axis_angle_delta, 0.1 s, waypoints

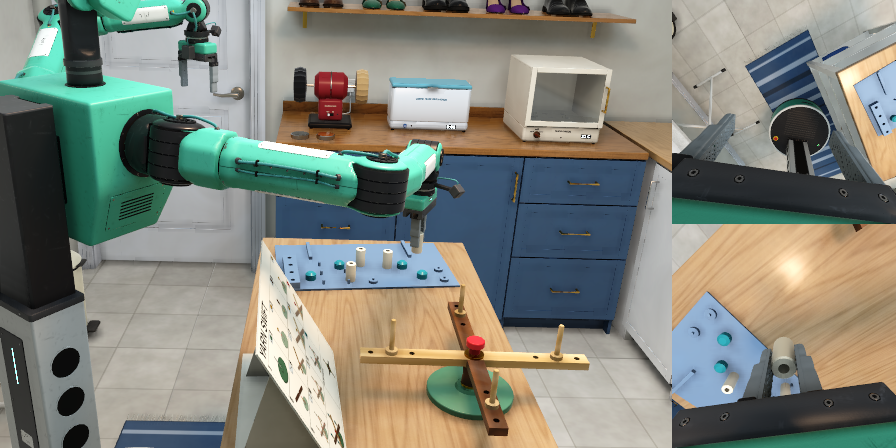R 555 -506 170, 0 0 -100, -98 -21 0, 25. L 568 251 431, 0 0 -100, 0 -100 0, 110. Base. Camera -814 -1265 818, 75 55 -37, 60 -80 4

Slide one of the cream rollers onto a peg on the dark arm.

right position: -9.2 -9.0 0.8; rotation: 0.46 -0.03 -0.89 0.8; gripper: 0.1
left position: 0.0 0.0 0.0; rotation: 0.78 0.62 0.10 0.1
base: 0.0 0.0 0.0
